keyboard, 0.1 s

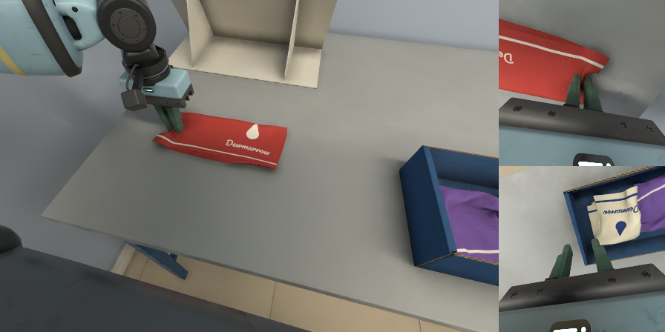R 541 224 88, -1 100 1, -97 -1 24, 35. L -158 349 348, 6 100 -1, -97 6 23, 8. Base. Head 14 55. Camera 362, 0 82 57, 100 0 0

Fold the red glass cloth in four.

L> d1 s1 x2
